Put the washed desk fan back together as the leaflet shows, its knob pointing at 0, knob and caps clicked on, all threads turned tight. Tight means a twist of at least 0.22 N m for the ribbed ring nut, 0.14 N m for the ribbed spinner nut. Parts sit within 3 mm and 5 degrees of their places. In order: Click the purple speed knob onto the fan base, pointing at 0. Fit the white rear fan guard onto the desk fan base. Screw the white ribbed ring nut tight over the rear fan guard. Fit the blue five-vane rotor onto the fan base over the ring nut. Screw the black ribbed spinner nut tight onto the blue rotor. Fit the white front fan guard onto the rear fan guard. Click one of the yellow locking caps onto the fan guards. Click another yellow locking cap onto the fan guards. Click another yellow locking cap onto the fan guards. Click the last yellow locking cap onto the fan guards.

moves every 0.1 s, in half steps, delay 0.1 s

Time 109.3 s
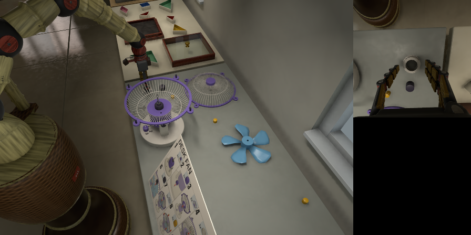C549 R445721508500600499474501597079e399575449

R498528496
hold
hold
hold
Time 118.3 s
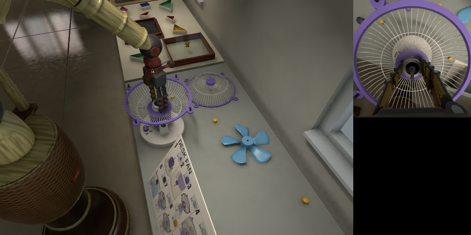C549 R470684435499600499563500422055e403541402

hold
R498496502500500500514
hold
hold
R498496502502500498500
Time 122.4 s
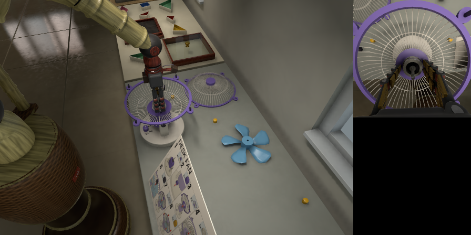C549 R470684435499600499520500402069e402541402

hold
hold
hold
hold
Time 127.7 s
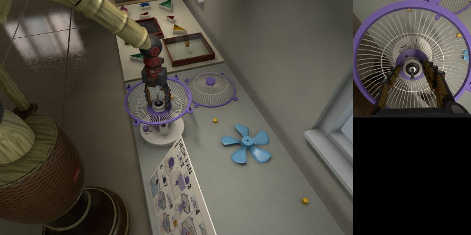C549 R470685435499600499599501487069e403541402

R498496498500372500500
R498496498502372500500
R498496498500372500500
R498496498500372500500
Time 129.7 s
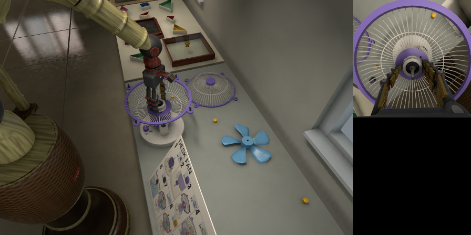C549 R470685435499600500463499407069e402541402

R498496498500424500474
R498496498500458500500
Re511498505
hold
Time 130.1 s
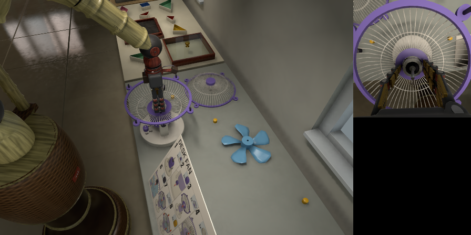C549 R469685435499600499518500402069e402541402

hold
R496498498
hold
hold
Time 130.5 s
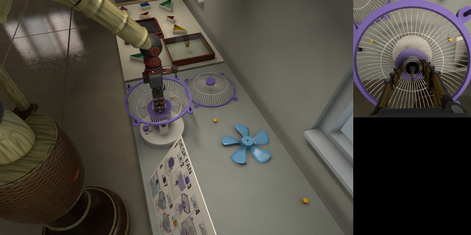C549 R470684435499600499519500402057e403541402

hold
hold
R496498500502504500500
R496498500502524500500
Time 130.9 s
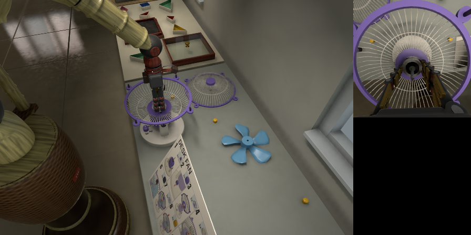C549 R470684435499600499519500402055e403541402

R496498500500552500500
R496498500500586500500
R496498500502612500500
R496498500500626500500
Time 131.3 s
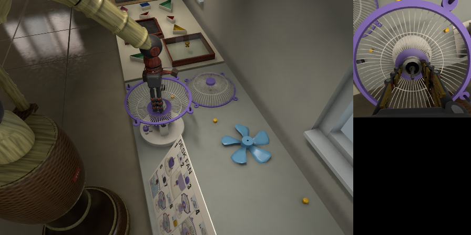C549 R470684435499600499486499401055e403541402

R496498500500630500500
R496498500500630498500
R496498500502630500500
R494498501502628500500
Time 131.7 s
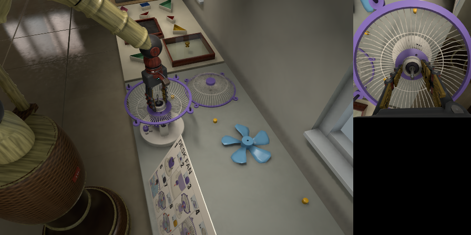C549 R470684435499600499415499447055e403541402

R494498501502628498500
R494498501500630498500
R494498501500630498500
R494498501500630498500
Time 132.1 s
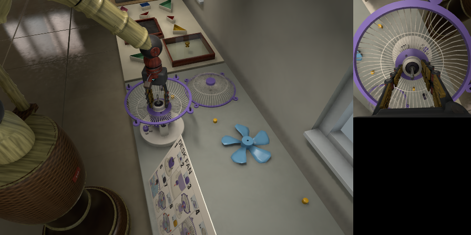C549 R470685435499600500405499533055e403541402

R494498501500630498500
R494498501500630498500
R494498503500630498500
R494498503500630500500
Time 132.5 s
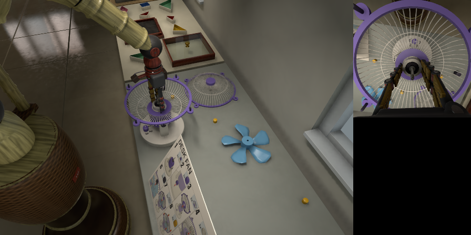C549 R470685434499600500456500590055e403541402

R494498503500630500500
R496498502500628500500
R496498502500628500500
R496498502500630502500
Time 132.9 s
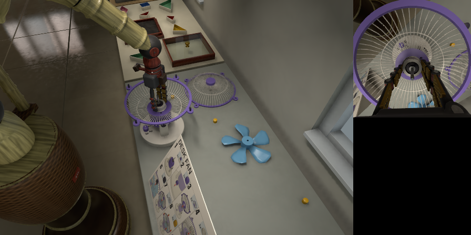C549 R470685434500600500542500591055e402541402

R496498502500630502500
R496496502502630500500
R496496502502628500500
R496496502502630500500
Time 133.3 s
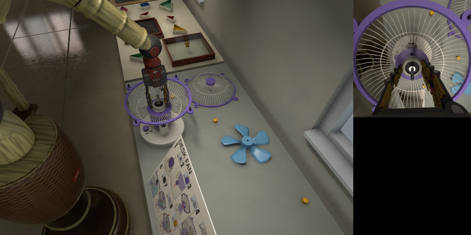C549 R470685434500600499599501513055e402541402

R496496502502626500500
R496496502502604500500
R496496500502578500500
R496496500502544500500
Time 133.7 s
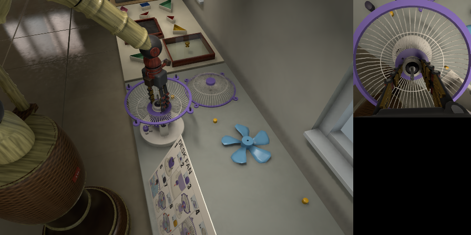C549 R470685434499600499581500441055e403541402

hold
Re513502509
hold
hold
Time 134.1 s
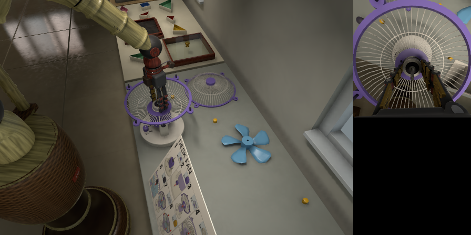C549 R470685435499600499563500422055e403541402

hold
R496496500500500500514
hold
hold
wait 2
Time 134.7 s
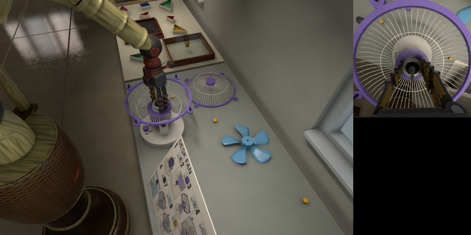C549 R470685435499600499563500422055e403541402

R498496500
hold
hold
R498498496502488500500
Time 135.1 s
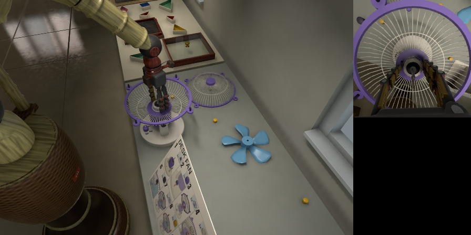C549 R469685435499600499563500422069e403541402

R498496498502466500500
R498496498500436500500
R498496498500408500500
R498498498500390500500
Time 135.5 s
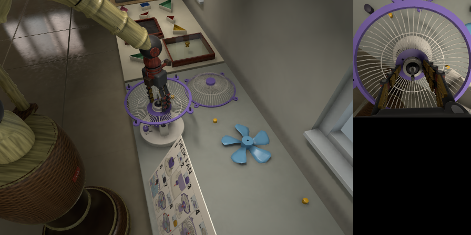C549 R470685435499600500584501445069e403541402

R498496498500382500500
R498496498500382500500
R498496498500382500500
R498496498500382500500
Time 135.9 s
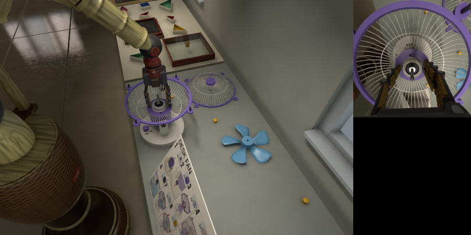C549 R470685435499600499597501523069e403541402

R498496498500382500500
R496496498500382500500
R498496498500382500500
R498496498500394500500
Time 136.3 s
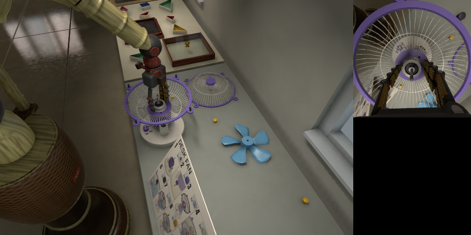C549 R469685435499600499549501587069e403541402

R498496498500416500500
R498498498500446500474
R498496498502474500500
hold
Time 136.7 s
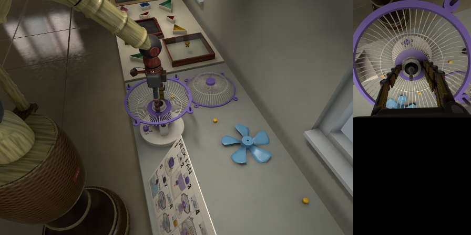C549 R469685435500600499499501600069e403541402

R498496496500500500500
hold
hold
hold
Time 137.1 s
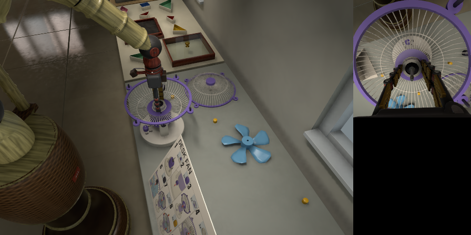C549 R469685434499600499498501600056e403541402

R498496502
hold
hold
R498496502502514500500
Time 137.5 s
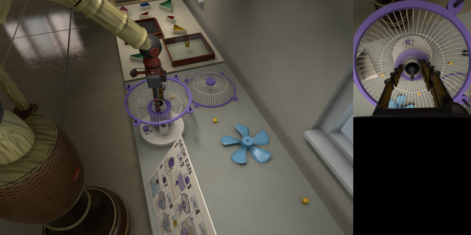C549 R469685434499600499498501600055e403541402

R498496502502538500500
R498496502502570500500
R498496502500602500500
R498496502500622500500
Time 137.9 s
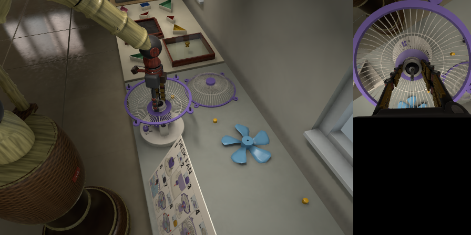C549 R469685434499600499531501595055e403541402

R498496502500628500500
R498496500500616498500
R498496500500594498500
R498496500500574500500
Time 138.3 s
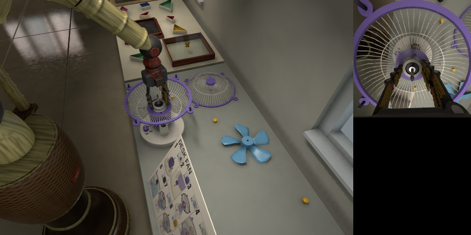C549 R469685435499600499591501543055e403541402

R498496500502564500500
R498496500502558500500
R498496500500550500500
R498496500500536500500
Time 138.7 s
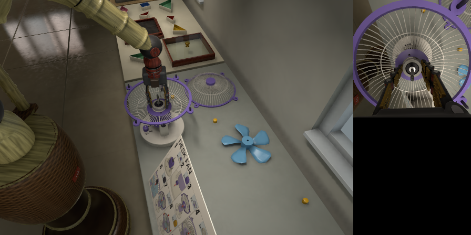C549 R470685435499600499600501505055e403541402

hold
hold
hold
R498496498502504500514
hold
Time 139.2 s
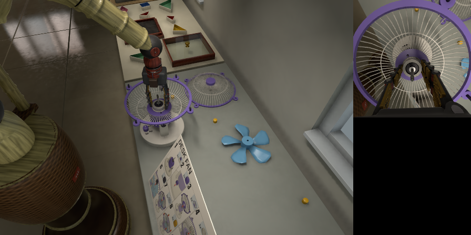C549 R470685435499600499600501491055e403541402

hold
hold
R498496498
hold
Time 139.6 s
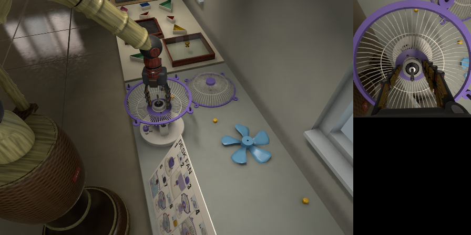C549 R470685435499600500599501490069e403541402

R496484498
R496464498
R498432498
R498404498
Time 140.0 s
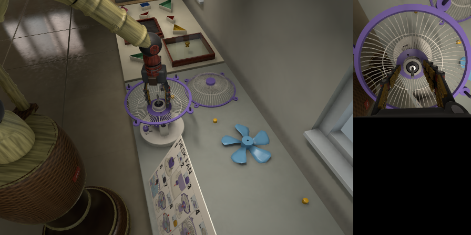C549 R469681435499600500599501490069e401540401

R498398498500500500503
R498414498
R498446498498500500500
R500474498
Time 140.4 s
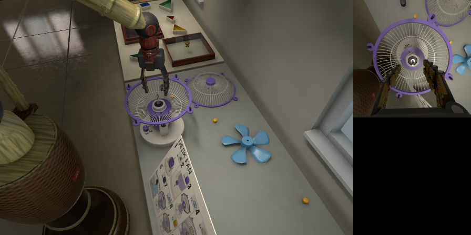C549 R469663435499600500599501490069e394532397

hold
R498498498
hold
hold
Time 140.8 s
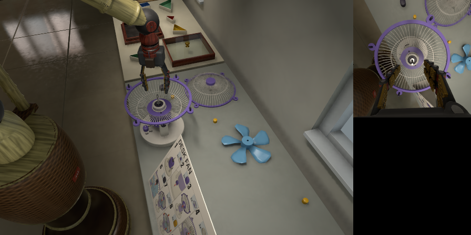C549 R470662435499600499599501490072e393531397

hold
hold
hold
B502501500
B508503500
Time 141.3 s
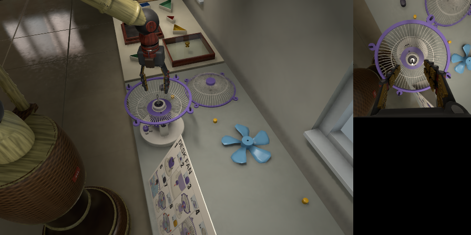C549 R470662435499600499599501490072e393531397

B516506500
B524509500
B530511500
B535513500
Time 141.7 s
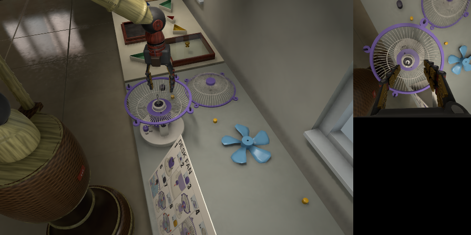C549 R477662437499600500599500490072e399532399

B538514500
B539515500
B537514500
B532512500
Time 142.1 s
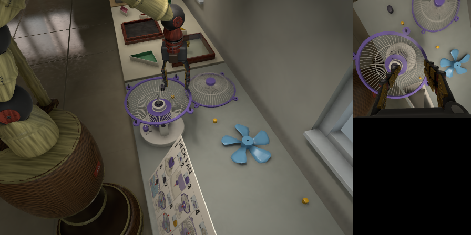C549 R490662441499600499599501490072e413531403

B526509500
B518506500
B509503500
hold
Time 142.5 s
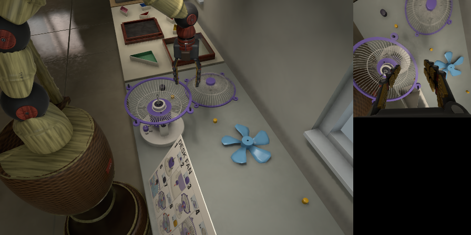C549 R502662444499600499599501490072e424531405

hold
hold
hold
R519502490500494500500
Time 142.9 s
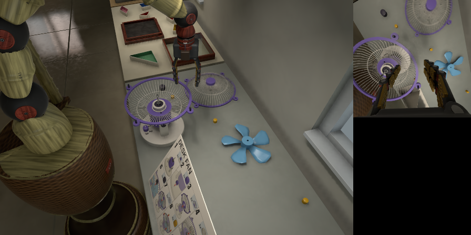C549 R501661444500600500599500490072e425531406

R538506476500486500500
R568512459500476500500
R593520447500468500500
R611530439500462500500
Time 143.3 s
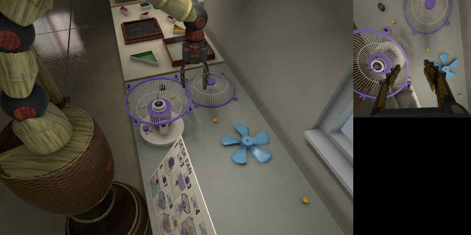C549 R512664439499600499600501502072e430534405

R615542439500460500500
R607560442500462498500
R599576444500464498500
R593584447502466496500
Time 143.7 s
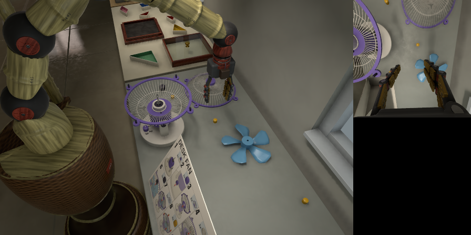C549 R534675427498600500596502528072e447546403

R596586449502466496500
R594586449500468496500
R594588449500468496500
R588586452500468496500
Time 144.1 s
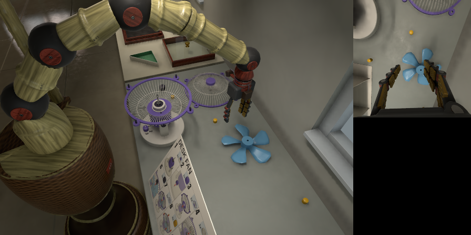C549 R553692417498600500587502549072e464564400

R578584454500472496500
R553572469500480496500
R529554483500490496500
R510526495
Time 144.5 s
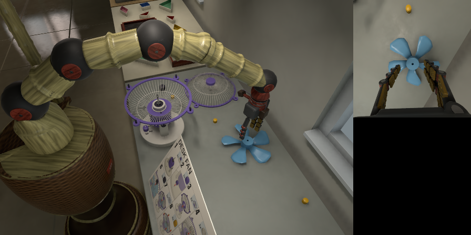C549 R568709409498600500577502564072e477585396

hold
R496496500502500498500
hold
R498498498
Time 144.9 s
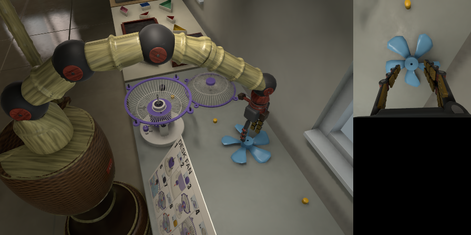C549 R568711409499600500577501564072e478588396

hold
R498508496
R497526494
R497544492500500500464
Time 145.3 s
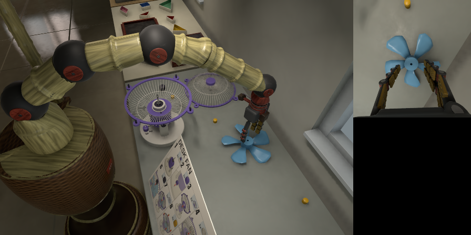C549 R568713408499600500577500564072e478589396

R497548494
R498536496
R498514498
hold
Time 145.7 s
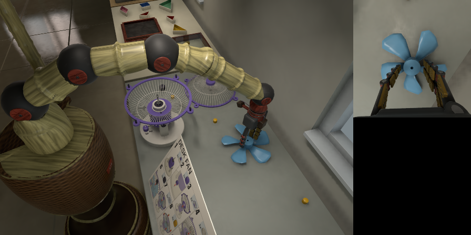C549 R569722408499600500577501564066e480595396

R496494498
hold
hold
hold
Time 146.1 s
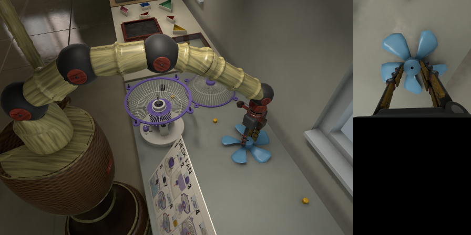C549 R568722408499600500577500564049e480595396

hold
R498476498
R496450498
R488412501
